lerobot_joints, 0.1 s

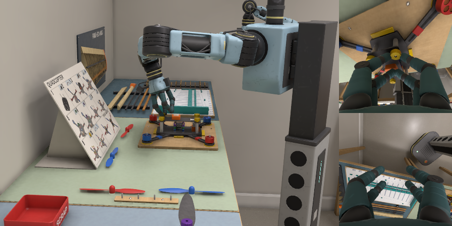R joints 116 98 -90 120 -80 114 70, 325 -424 254, 0 0 -100, -70 71 0, 42, tips 19 -29 131, 19 29 131, -19 29 131, -19 -29 131. L joints 100 49 -113 106 -68 84 -28, 380 187 87, -36 -7 -93, 19 -98 0, 15, tips 19 16 130, 19 -15 130, -19 -6 127, -19 5 126. Torso joints 722. Base. Camera -486 1550 509, 51 -82 -26, -84 -54 2
{"right_j1.pos": 116.1, "right_j2.pos": 98.0, "right_j3.pos": -89.8, "right_j4.pos": 120.3, "right_j5.pos": -79.5, "right_j6.pos": 114.0, "right_j7.pos": 69.9, "right_grip.pos": 38, "right_thumb_x.pos": 18.6, "right_thumb_y.pos": -29.2, "right_thumb_z.pos": 130.6, "right_index_x.pos": 18.6, "right_index_y.pos": 29.0, "right_index_z.pos": 131.4, "right_middle_x.pos": -18.6, "right_middle_y.pos": 29.0, "right_middle_z.pos": 131.4, "right_ring_x.pos": -18.6, "right_ring_y.pos": -29.0, "right_ring_z.pos": 131.4, "left_j1.pos": 100.2, "left_j2.pos": 49.3, "left_j3.pos": -112.5, "left_j4.pos": 106.0, "left_j5.pos": -67.8, "left_j6.pos": 83.7, "left_j7.pos": -28.2, "left_grip.pos": 13, "left_thumb_x.pos": 18.7, "left_thumb_y.pos": 15.7, "left_thumb_z.pos": 129.6, "left_index_x.pos": 18.6, "left_index_y.pos": -15.3, "left_index_z.pos": 130.3, "left_middle_x.pos": -18.6, "left_middle_y.pos": -5.8, "left_middle_z.pos": 126.5, "left_ring_x.pos": -18.6, "left_ring_y.pos": 5.3, "left_ring_z.pos": 126.3, "t1.pos": 722.3, "forward.pos": 0.0, "left.pos": 0.0, "turn_left.pos": 0.0}

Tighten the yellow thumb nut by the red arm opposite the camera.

{"right_j1.pos": 116.1, "right_j2.pos": 98.0, "right_j3.pos": -89.8, "right_j4.pos": 120.4, "right_j5.pos": -79.5, "right_j6.pos": 114.0, "right_j7.pos": 70.0, "right_grip.pos": 38, "right_thumb_x.pos": 18.6, "right_thumb_y.pos": -29.9, "right_thumb_z.pos": 131.2, "right_index_x.pos": 18.6, "right_index_y.pos": 29.3, "right_index_z.pos": 131.4, "right_middle_x.pos": -18.6, "right_middle_y.pos": 29.3, "right_middle_z.pos": 131.4, "right_ring_x.pos": -18.6, "right_ring_y.pos": -29.3, "right_ring_z.pos": 131.4, "left_j1.pos": 100.2, "left_j2.pos": 49.3, "left_j3.pos": -112.6, "left_j4.pos": 106.0, "left_j5.pos": -67.9, "left_j6.pos": 83.7, "left_j7.pos": -28.2, "left_grip.pos": 18, "left_thumb_x.pos": 18.7, "left_thumb_y.pos": 19.8, "left_thumb_z.pos": 129.6, "left_index_x.pos": 18.6, "left_index_y.pos": -19.3, "left_index_z.pos": 130.3, "left_middle_x.pos": -18.6, "left_middle_y.pos": -13.8, "left_middle_z.pos": 127.5, "left_ring_x.pos": -18.6, "left_ring_y.pos": 13.3, "left_ring_z.pos": 127.3, "t1.pos": 722.3, "forward.pos": -0.1, "left.pos": 0.0, "turn_left.pos": 0.0}
